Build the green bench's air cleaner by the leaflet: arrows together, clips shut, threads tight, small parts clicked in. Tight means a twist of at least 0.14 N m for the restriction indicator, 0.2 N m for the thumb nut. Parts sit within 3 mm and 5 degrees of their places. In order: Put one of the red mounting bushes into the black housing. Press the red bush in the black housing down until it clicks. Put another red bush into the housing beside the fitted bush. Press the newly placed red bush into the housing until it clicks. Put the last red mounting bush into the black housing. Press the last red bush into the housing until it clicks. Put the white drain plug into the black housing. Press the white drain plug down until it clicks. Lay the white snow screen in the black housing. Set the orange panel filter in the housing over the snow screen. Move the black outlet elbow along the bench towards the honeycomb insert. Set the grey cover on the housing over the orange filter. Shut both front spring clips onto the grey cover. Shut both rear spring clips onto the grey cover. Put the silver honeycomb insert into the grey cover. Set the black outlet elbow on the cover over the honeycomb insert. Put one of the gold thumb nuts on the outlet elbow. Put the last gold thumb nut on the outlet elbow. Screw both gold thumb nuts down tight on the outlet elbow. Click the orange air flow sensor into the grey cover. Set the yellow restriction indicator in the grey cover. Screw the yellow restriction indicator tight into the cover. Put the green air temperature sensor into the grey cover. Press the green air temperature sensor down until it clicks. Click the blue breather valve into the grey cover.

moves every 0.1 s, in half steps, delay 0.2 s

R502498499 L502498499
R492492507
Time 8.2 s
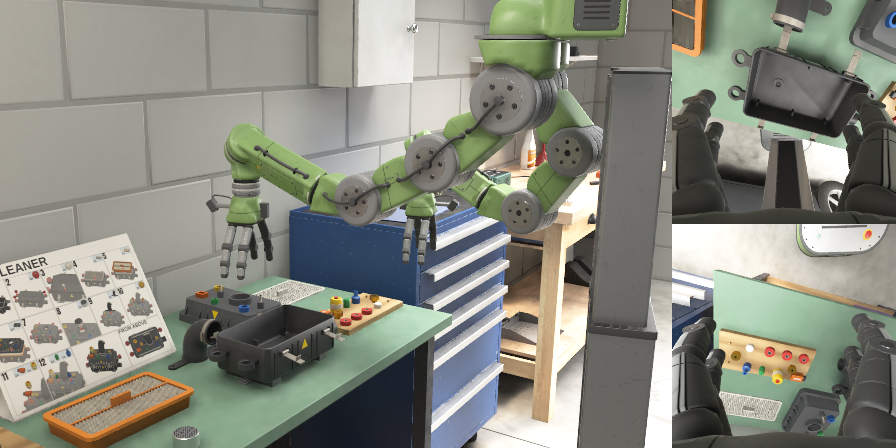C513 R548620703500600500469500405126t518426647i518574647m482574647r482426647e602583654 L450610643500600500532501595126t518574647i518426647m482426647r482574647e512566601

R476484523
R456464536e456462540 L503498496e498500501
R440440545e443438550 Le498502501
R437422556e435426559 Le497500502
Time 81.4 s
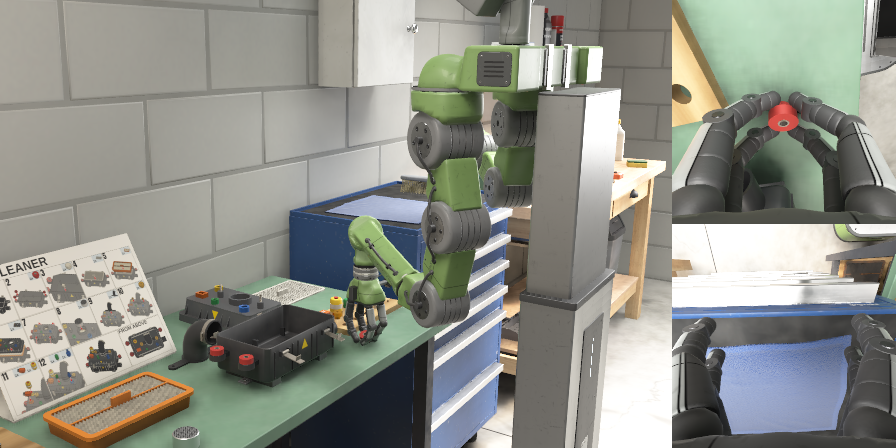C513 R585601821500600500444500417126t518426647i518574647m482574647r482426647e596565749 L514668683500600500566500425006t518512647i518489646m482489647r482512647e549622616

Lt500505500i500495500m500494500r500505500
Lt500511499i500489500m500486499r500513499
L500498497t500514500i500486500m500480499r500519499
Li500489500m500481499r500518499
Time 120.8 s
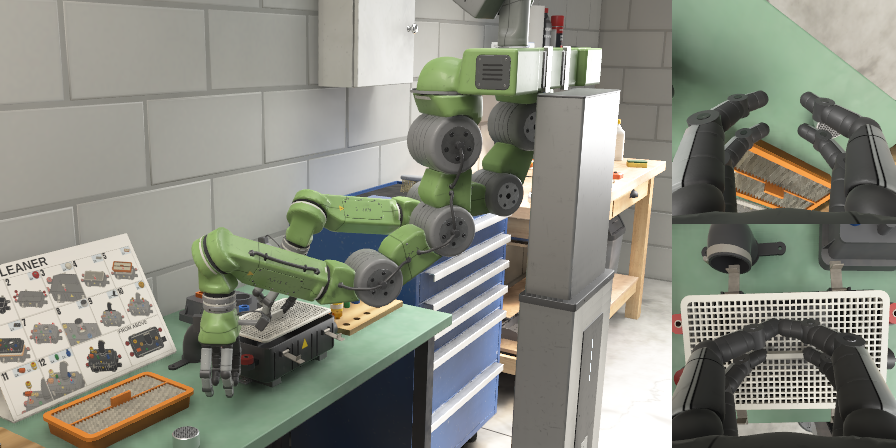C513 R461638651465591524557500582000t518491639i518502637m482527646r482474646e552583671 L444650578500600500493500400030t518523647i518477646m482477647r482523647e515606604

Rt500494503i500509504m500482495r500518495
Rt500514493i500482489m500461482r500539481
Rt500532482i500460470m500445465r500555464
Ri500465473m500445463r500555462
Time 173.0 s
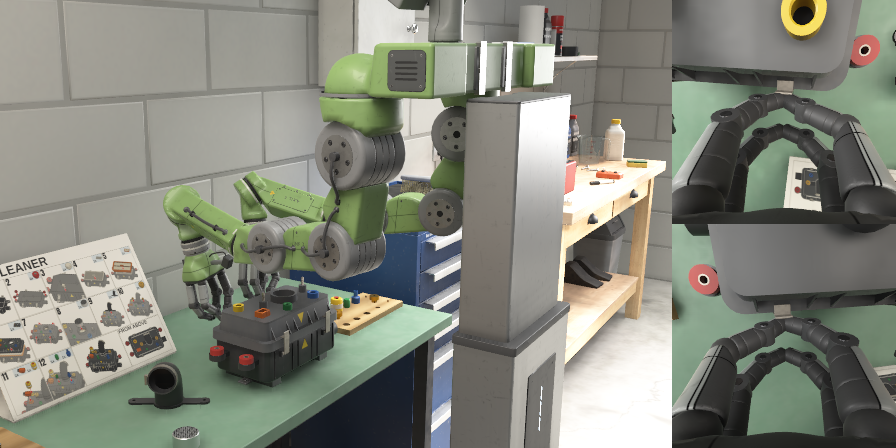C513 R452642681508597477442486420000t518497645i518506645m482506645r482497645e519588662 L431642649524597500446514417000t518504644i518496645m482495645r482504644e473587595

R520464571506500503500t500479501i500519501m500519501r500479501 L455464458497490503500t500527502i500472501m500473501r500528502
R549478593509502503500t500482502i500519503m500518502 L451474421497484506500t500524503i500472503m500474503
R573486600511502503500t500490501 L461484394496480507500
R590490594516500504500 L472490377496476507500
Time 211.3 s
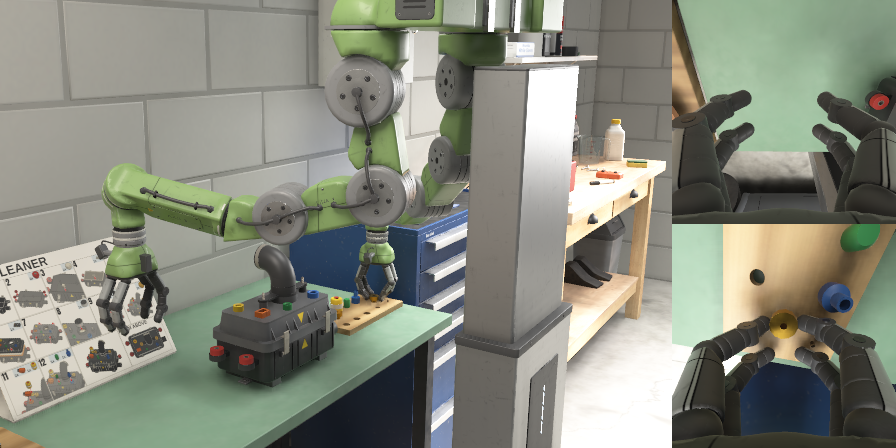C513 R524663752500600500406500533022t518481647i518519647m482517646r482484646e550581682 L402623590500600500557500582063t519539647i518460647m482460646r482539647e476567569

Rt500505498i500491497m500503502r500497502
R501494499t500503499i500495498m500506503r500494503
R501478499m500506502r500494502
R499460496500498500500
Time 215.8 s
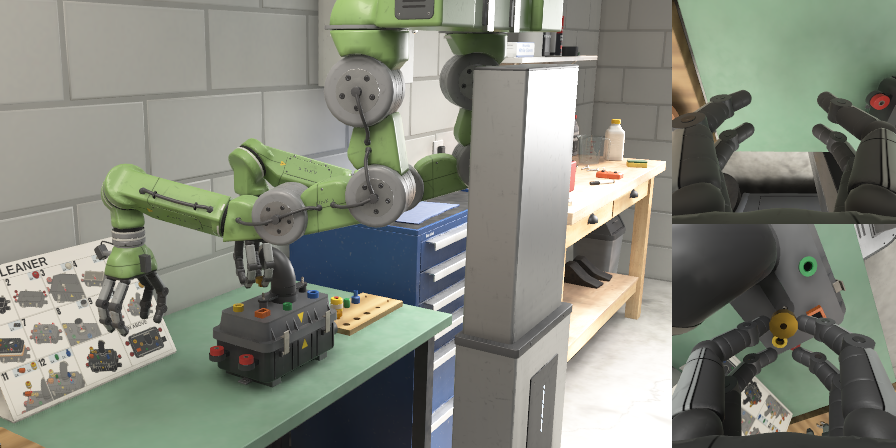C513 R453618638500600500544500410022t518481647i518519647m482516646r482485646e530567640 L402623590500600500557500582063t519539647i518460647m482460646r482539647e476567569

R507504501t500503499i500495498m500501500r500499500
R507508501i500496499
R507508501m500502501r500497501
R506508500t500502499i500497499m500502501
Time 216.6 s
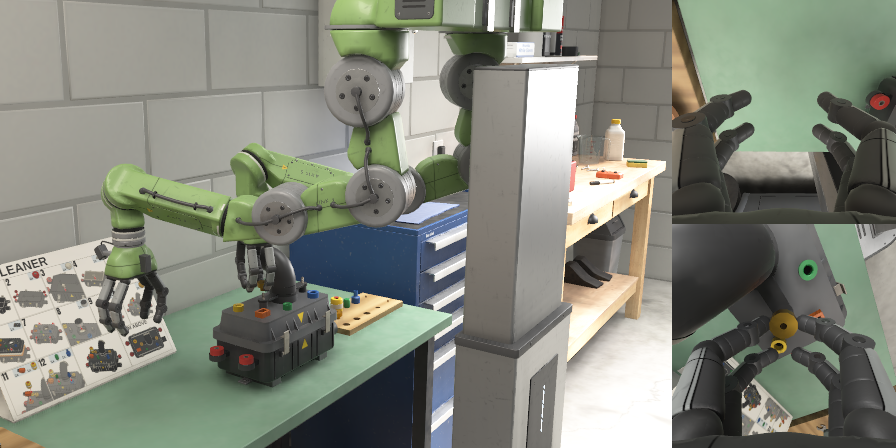C513 R454620638500600500543500410023t518481647i518519647m482515646r482486646e531569640 L402623590500600500557500582063t519539647i518460647m482460646r482539647e476567569

R503512500
Rt500504499i500495499m500498500r500502500
R504502501t500505499i500493498m500496499r500504499
Rt500506498i500493498
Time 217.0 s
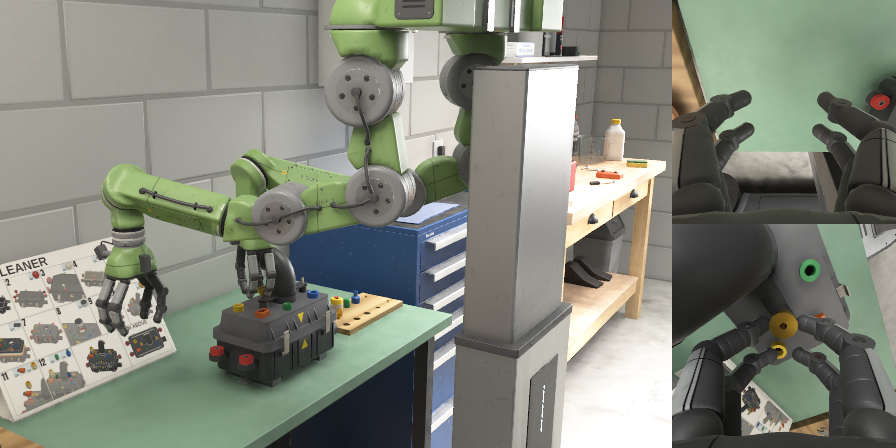C513 R454624638500600500543500410023t518481647i518519647m482516646r482485646e531570640 L402623590500600500557500582063t519539647i518460647m482460646r482539647e476567569

Rt500504498i500494498m500499499r500501499
Rt500503499i500495499m500501500r500499500
Rt500502499i500498499m500501500r500499500
R503496500t500500501i500500501
Rt500499500i500501500m500501500r500499500
Rt500499500i500502500m500502500r500498500
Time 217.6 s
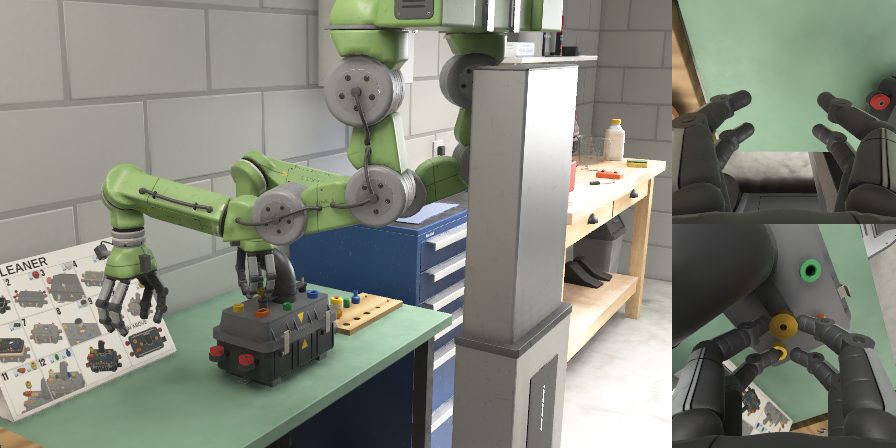C513 R454624638500600500544500410022t518481647i518519647m482514645r482487645e531571640 L402623590500600500557500582063t519539647i518460647m482460646r482539647e476567569

Rt500498499i500502499m500503500r500497500
Rt500497500i500503500m500503501r500497501
Rt500496500i500504500m500507501r500492501
Rm500507501r500492501
Rm500506501r500493501
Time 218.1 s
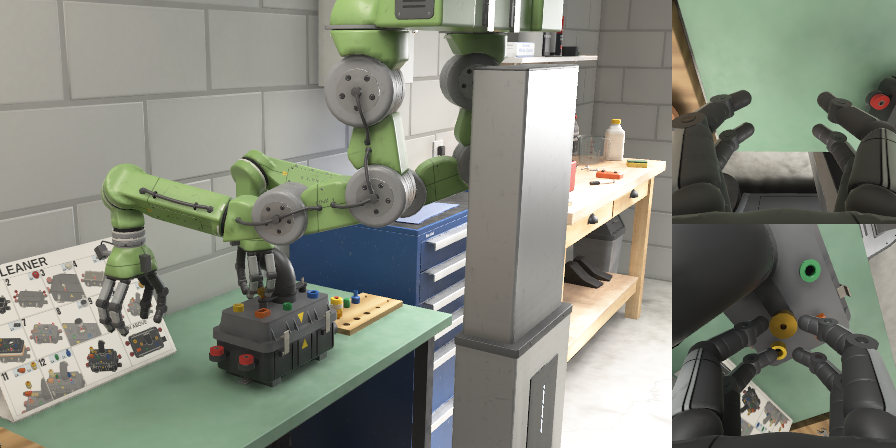C513 R454624638500600500544500410029t518478647i518522647m482517645r482484645e531570640 L402623590500600500557500582063t519539647i518460647m482460646r482539647e476567569

Rm500504501
hold
Rr500499500
Rr500499500
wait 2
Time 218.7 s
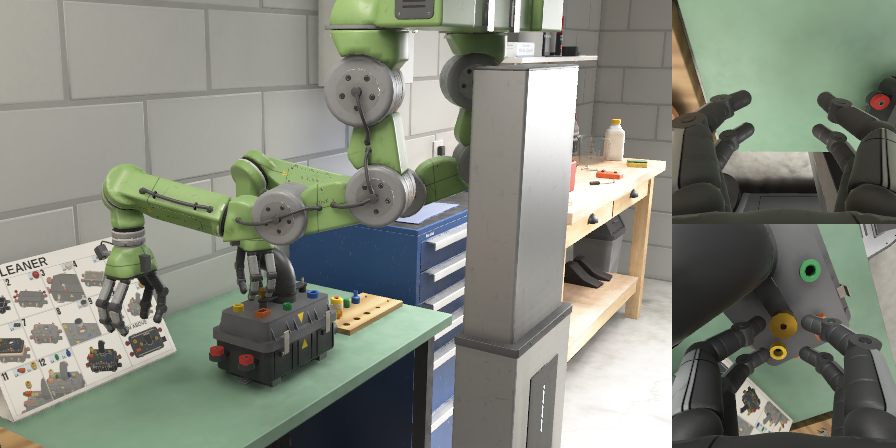C513 R454624638500600500544500410034t518475647i518525647m482524647r482476646e531570640 L402623590500600500557500582063t519539647i518460647m482460646r482539647e476567569

R504478501
R510458499500502500500
R537448488500506500500
R568446483500512500500
R591442505500520500500
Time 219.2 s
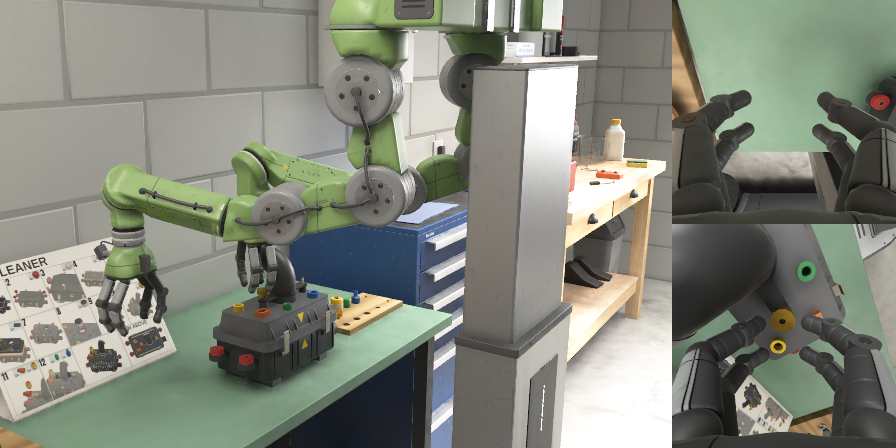C513 R455618638500600500543500410034t518475647i518525647m482524647r482476646e531569640 L402623590500600500557500582063t519539647i518460647m482460646r482539647e476567569

R598440538500526500500
R585454576500532497500e564488515
R567474606500534497500e543498517
R550496623500536497500e526504517
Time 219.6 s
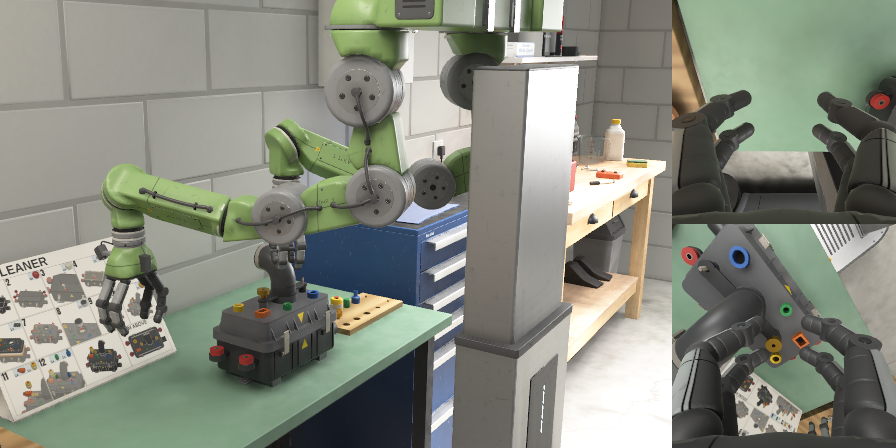C513 R473606641498600500529501404034t518475647i518525647m482524647r482476646e546566641 L402623590500600500557499582063t519539647i518460647m482460646r482539647e476567569

R539512628500538497500e513508518
R533526629500540497500
R533538626501542499500
R533550620503542500500
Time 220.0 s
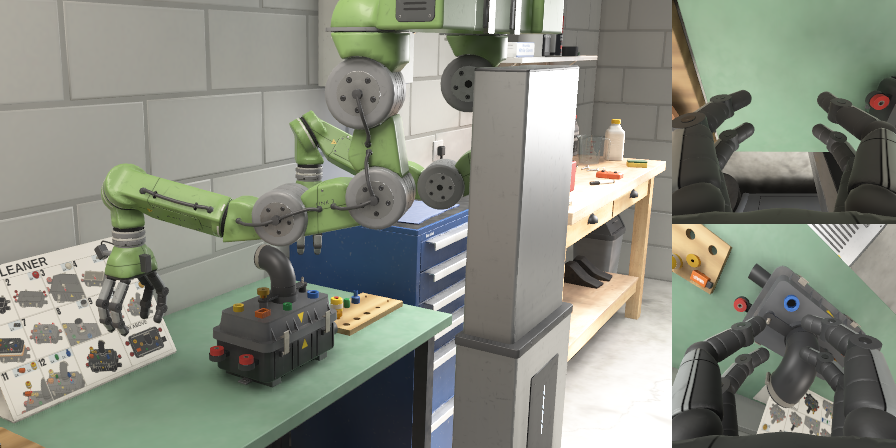C513 R482606666499600499503499400034t518475647i518525647m482524647r482476646e553567645 L402623590500600500557500582063t519539647i518460647m482460646r482539647e476567569

R533562617503540500500
R535574610501538499500
R537584602501538499500
R540596587503536500500
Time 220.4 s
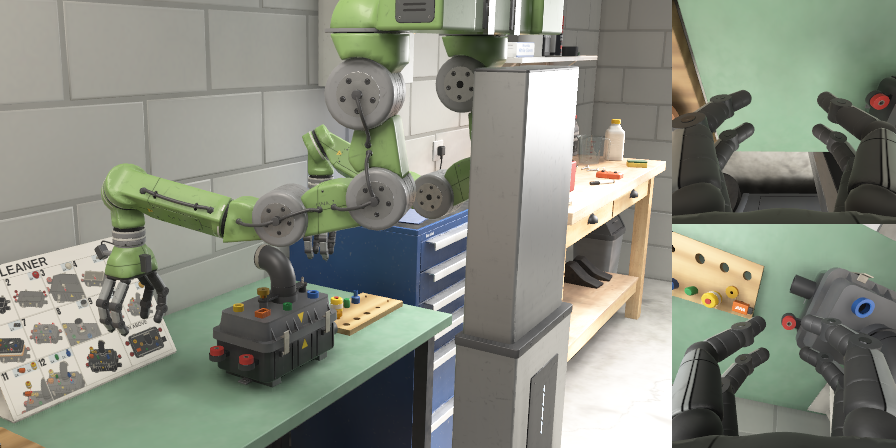C513 R488617691500600499474499403034t518475647i518525647m482524647r482476646e551573650 L402623590500600500557500582063t519539647i518460647m482460646r482539647e476567569

R543602573503532500500
R544600555503526500500e511528508
R543590539503522500500
R534570525504516501500
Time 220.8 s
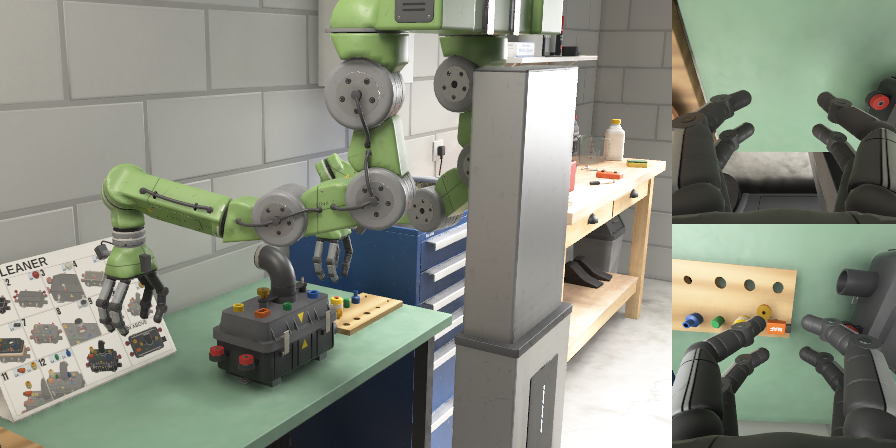C513 R496637708501600499452499412034t518475647i518525647m482524647r482476646e551582655 L402623590500600500557500582063t519539647i518460647m482460646r482539647e476567569

R523548514
R511524506501504501500
hold
hold
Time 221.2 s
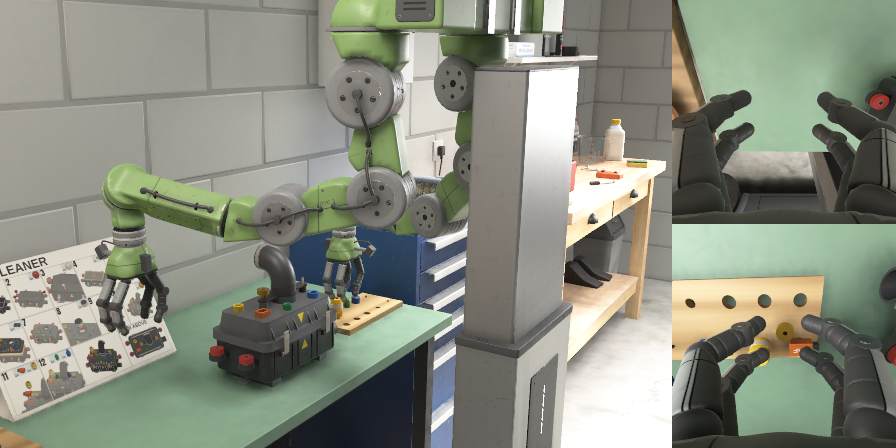C513 R502650713500600500444500417034t518475647i518525647m482524647r482476646e553586655 L402623590500600500557500582063t519539647i518460647m482460646r482539647e476567569

hold
hold
hold
R501500499
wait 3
R499520499
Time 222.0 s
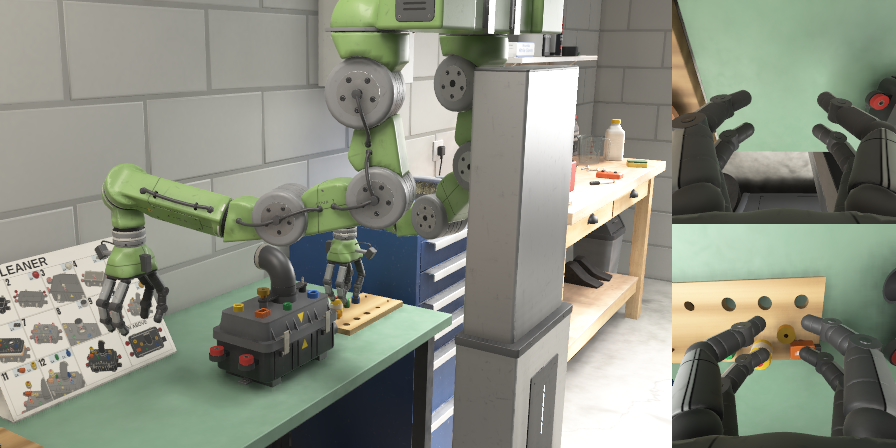C513 R502651713500600500444500417034t518475647i518525647m482524647r482476646e553586655 L402623590500600500557500582063t519539647i518460647m482460646r482539647e476567569

R496542496
R497552497
R500546500
R503534500
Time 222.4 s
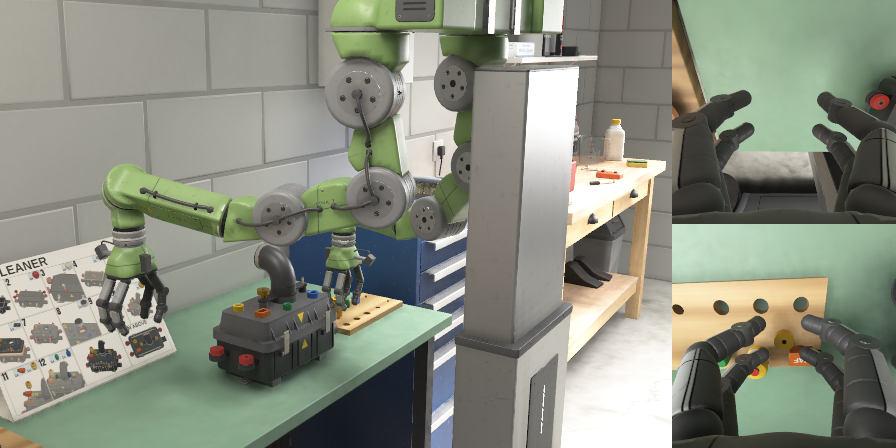C513 R501656712500600500444500417034t518475647i518525647m482524647r482476646e553587655 L402623590500600500557500582063t519539647i518460647m482460646r482539647e476567569

R501518499
hold
R501500499
hold
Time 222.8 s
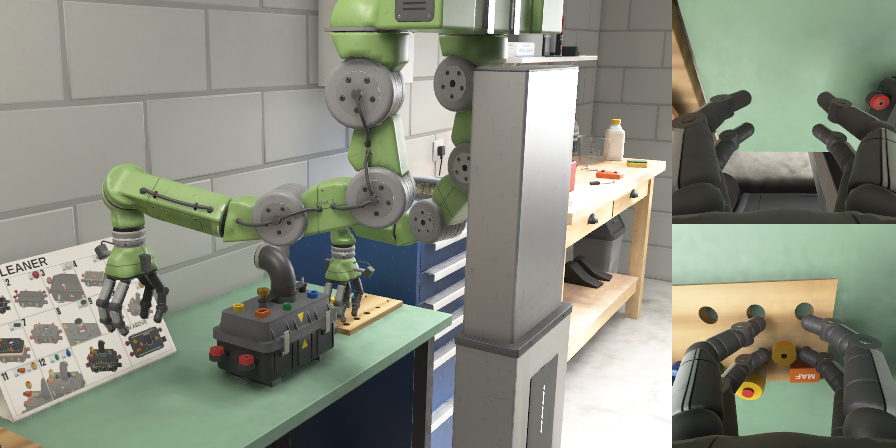C513 R501663712500600500444500417034t518475647i518525647m482524647r482476646e552589655 L402623590500600500557500582063t519539647i518460647m482460646r482539647e476567569

hold
Rt500506500i500494500m500495500r500504500
R503502500
Rt500505500m500495500r500504500
R501500499t500504499i500494498m500494498r500505499
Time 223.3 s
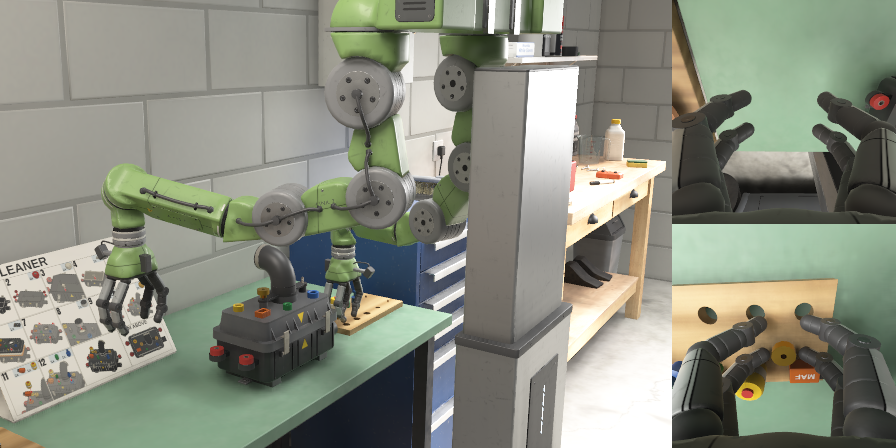C513 R501663712500600500444500417028t518478647i518522647m482522647r482477646e552589655 L402623590500600500557500582063t519539647i518460647m482460646r482539647e476567569

Rt500512495i500483493m500483493r500517494
Rt501500500i500499500m500499500r500503500
Rt500497501i500504502m500500501
hold
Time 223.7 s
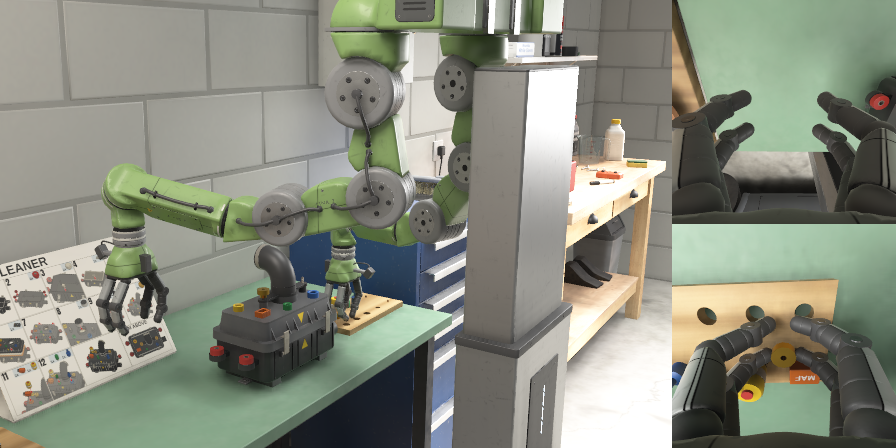C513 R501663712500600500444500417007t518488644i518510643m482518646r482481646e552589655 L402623590500600500557500582063t519539647i518460647m482460646r482539647e476567569

Rm500498500r500503500
R503496500
R503480500i500501500m500497499r500503500
R500462497500498500500
